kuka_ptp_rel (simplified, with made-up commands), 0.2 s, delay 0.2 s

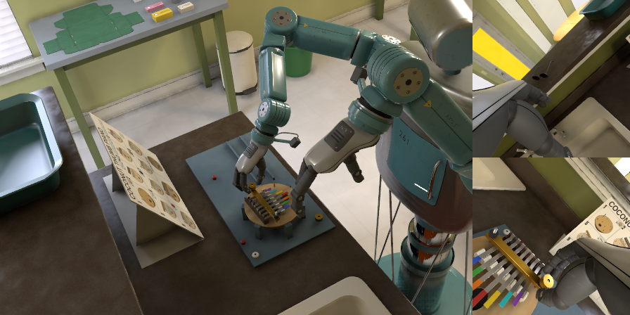R joints 119 47 -125 114 59 -51 74, 517 -206 114, 0 -1 -100, 99 13 0, 26, tips 15 26 124, 24 67 125, 7 68 125. L joints 127 20 -57 45 64 -108 19, 564 239 525, 0 0 -100, -100 0 0, 96, tips 15 12 123, 21 -106 124, 4 -106 125. Torso joints 352. Base. Camera 876 701 1137, -25 -69 -68, -89 44 -13

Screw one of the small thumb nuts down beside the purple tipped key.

R: PTP_REL {A1 -2.57, A2 1.25, A3 2.51, A4 -4.88, A5 18.03, A6 3.18, A7 -30.15}
R: GRIP(26.5)
L: PTP_REL {A1 -0.22, A2 0.18, A3 0.04, A4 0.51, A5 0.05, A6 -0.06, A7 0.26}
SET_torso({t1 1.0})
